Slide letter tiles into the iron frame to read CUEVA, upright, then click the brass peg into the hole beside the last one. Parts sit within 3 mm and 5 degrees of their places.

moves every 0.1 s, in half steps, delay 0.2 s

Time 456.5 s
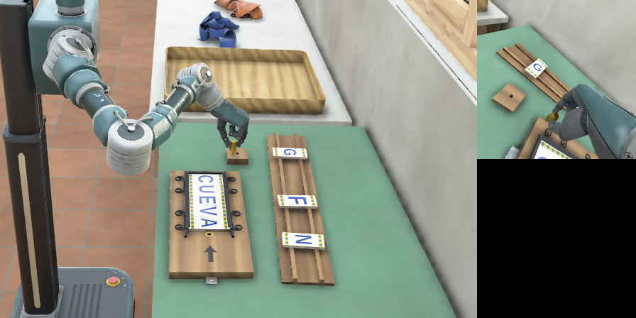C531 R509731655500600500600500509003t515535624i516562625m507544565r490540558l479540552e449691578

R479498386
R479500386
R479500386t502518493r500502499
R479500386497500501500
R479500386
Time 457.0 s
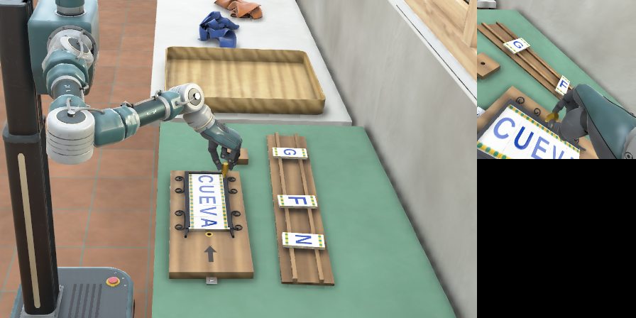C531 R504731626500600501600500509003t515535624i516562625m507545563r490542556l478541551e421676565

R480500389e429456502
R479502393e441470504
R481512410
R486524431
R491536461
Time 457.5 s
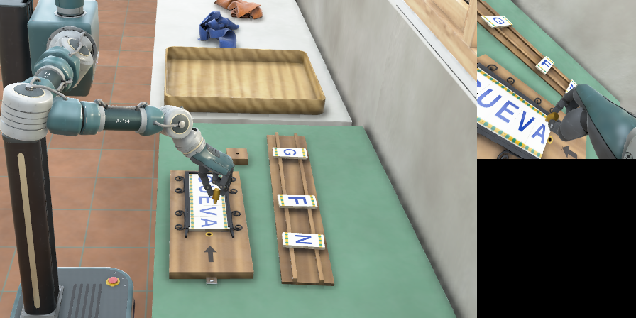C531 R499731597499600500600501509003t515535624i516562625m507545562r490543556l478541551e401664564

R495536483
R497522497
R497508501
hold
hold
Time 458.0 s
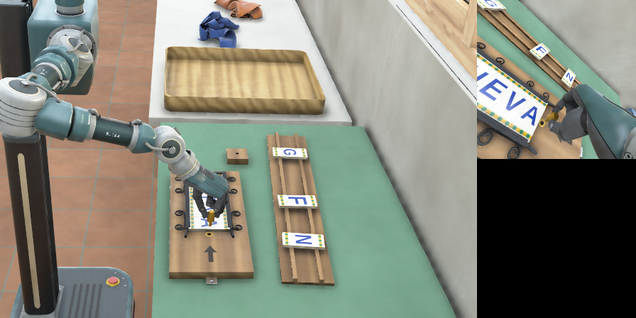C531 R497738586500600500600500509003t515535624i516562625m507545562r490543556l478541551e398662565

hold
Rt503518494
R500498506
hold
hold
hold
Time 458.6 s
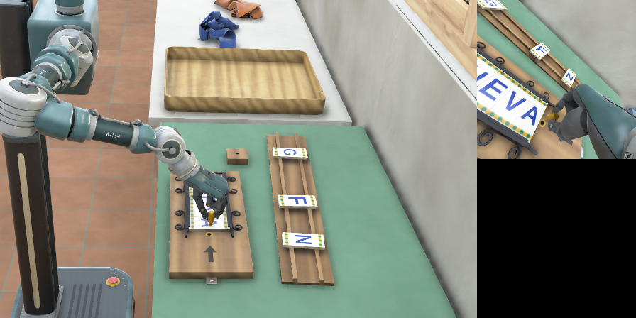C531 R498738586500600500600500509003t516535624i516562625m507545562r490543556l478541551e399663565

R497502501
R496506499
R493508495
R494508498
R496510501
R497510501
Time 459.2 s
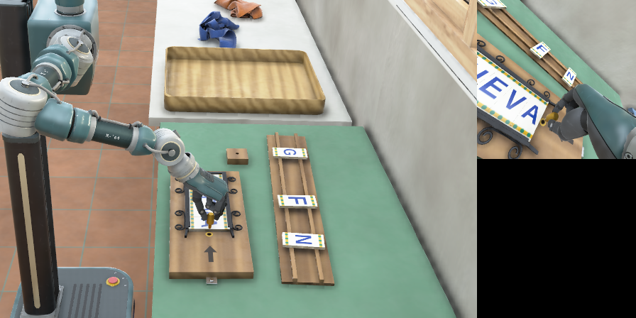C531 R497739586500600500600500509003t516535624i516562625m507545562r490543556l478541551e399662565

R499510502
R499510504
R499510504
R497508501
R497506501
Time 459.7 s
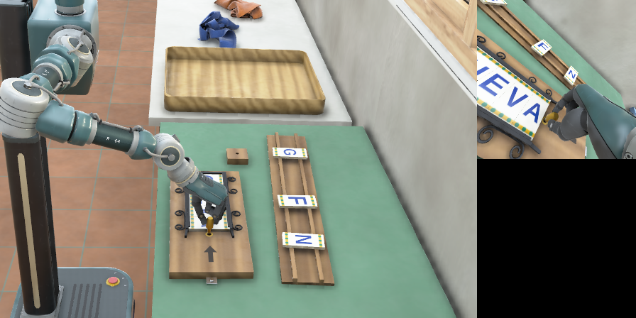C531 R497742586500600500600500509003t516535624i516562625m507545562r490543556l478541551e399663565

R499506504
R499506504
R499506502
R497506501
hold
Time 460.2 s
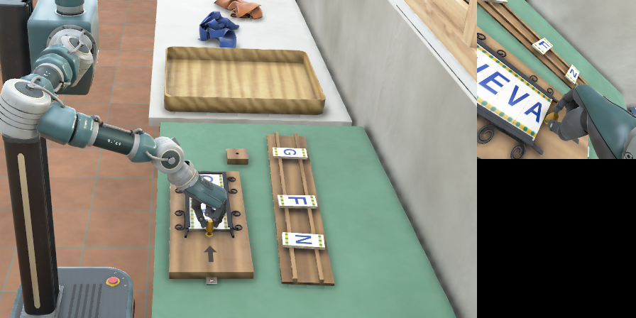C531 R497744586500600500600500509003t516535624i516562625m507545562r490543556l478541551e400663565

R497504503
hold
hold
hold
R497504503t504528487i505471487m500500501
R497508503t505537481i507463480
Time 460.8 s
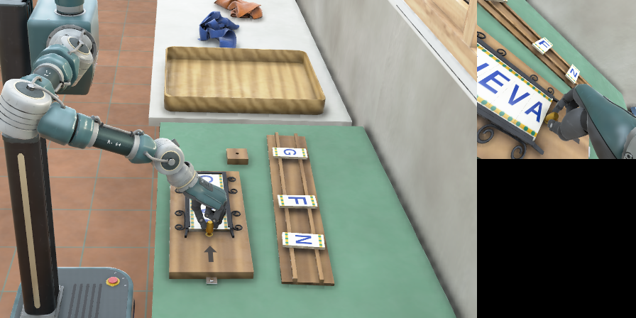C531 R497745585500600500600500509003t516535624i516562625m507545562r490543556l478541551e400663565

R499512504t505537480
R499514504i508463479
R499514504
R497516503i508462479m500500499
R497520501
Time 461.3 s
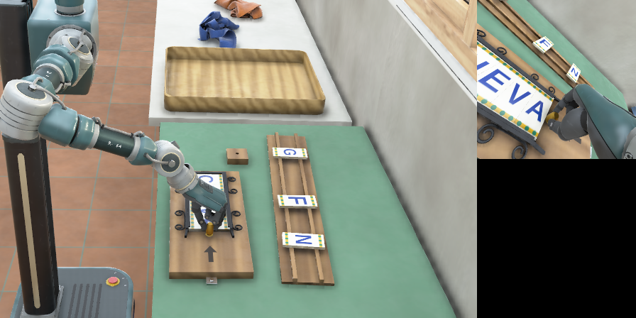C531 R497746585500600500600500509002t516536624i515562625m507545563r490543556l478541551e401664564

R499522502
R499522504
R499526504
R499530504t504537480i508463480
R499534504
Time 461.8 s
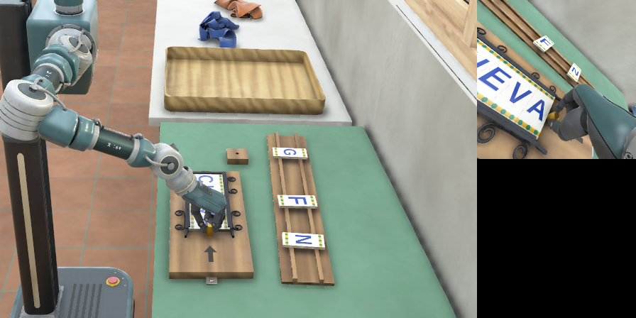C531 R497748585501600500600499509002t516537624i515562625m507545562r490543556l478541551e402664564

R504502501499500502500
R501502503
hold
hold
hold
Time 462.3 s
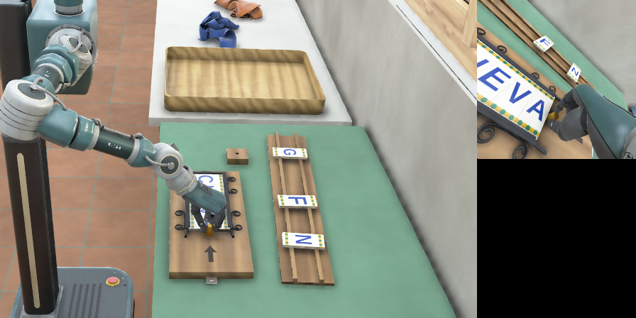C531 R497748585501600500600499509002t516536624i515562625m507545562r490543556l478541551e402664564

hold
R501504504501500503500t503529486i506471487
R499502504t501511497i502490497
Rt500499500i500501500
R499500504t500499500i500501500
R499498504t500499500i500501500
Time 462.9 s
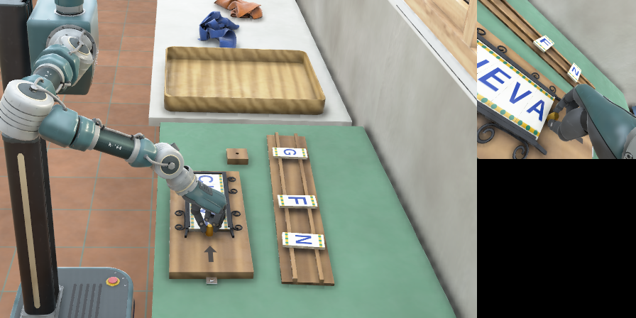C531 R497748585500600500600500509002t516536624i515562625m507545562r490543556l478541551e402664564

R501492504t500498500i500501500
R499478504t500493500i500505500m500500502r500499501l500499501
R499462502t500484500i500512500m500499506r500499502l501498503
R499444496t500482500i500516500m500499509r500498506l500498505
R500430483t500482500i500518500m500499507r500499504
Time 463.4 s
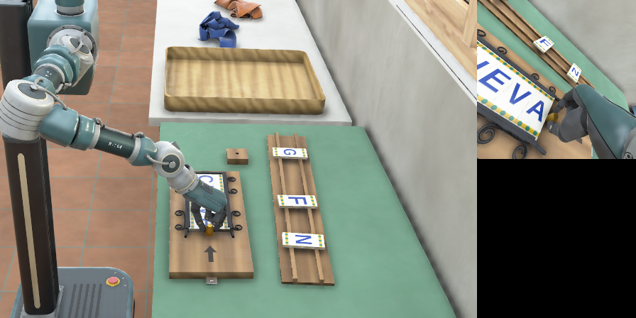C531 R497746586500600500600500509009t516531624i515566625m507545563r490543556l478541551e401663565

R501424462t500483500i500518500m500500505r500499507l500500502
R502426441t500483500i500518500m500500503r500499505l500501503
R506436430t499482500i500517499r500499503
R506448430t499484498i500512498r500500501l500500502
R504460442t500490498l501500501
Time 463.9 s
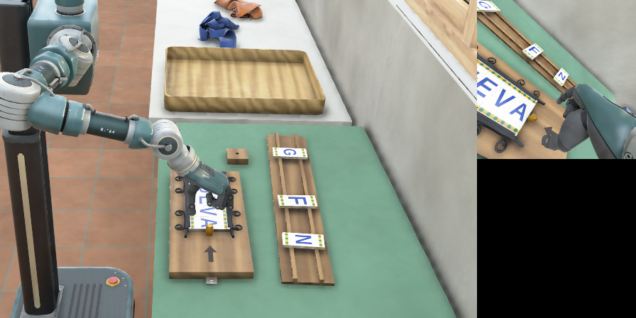C531 R498729578500600500600500509050t516504625i515594626m507543573r490540565l478539556e395660565

R501468456m500500501r500500501
R500482477l501500501
hold
R499500502l500499501
hold
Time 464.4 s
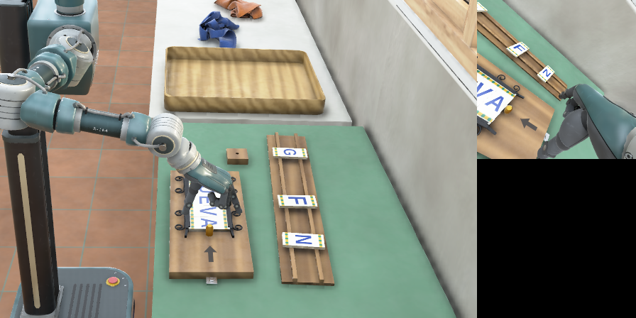C531 R499720565500600501600500509072t515488623i515606623m507543574r490540566l479540559e394660566

hold
hold
hold
R499498504
hold
